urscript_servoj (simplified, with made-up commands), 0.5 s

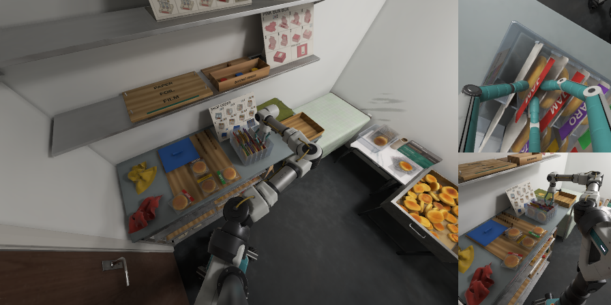R joints 74 127 -87 91 103 -80 -86, 54 -811 132, 3 5 -100, 67 74 6, 20, tips 0 -17 199, 14 8 200, -14 8 199. Torso joints 391. Base. Head -68 56. Camera 13 -79 1054, 21 -51 -84, -93 -37 0
servoj([1.2998, 2.2214, -1.5225, 1.5802, 1.8011, -1.3896, -1.5043])
rq_move(226)
set_thumb([0.000, -0.017, 0.199])
set_index([0.014, 0.008, 0.200])
set_middle([-0.014, 0.008, 0.199])
set_torso([0.391])
set_base([0.000, 0.000, 0.0000])
set_head([-1.1903, 0.9821])

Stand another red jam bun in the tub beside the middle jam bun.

rq_move(251)
set_thumb([0.000, -0.008, 0.199])
set_index([0.006, 0.003, 0.199])
set_middle([-0.008, 0.004, 0.199])
set_base([0.000, 0.000, -0.0001])
set_head([-1.1881, 0.9825])
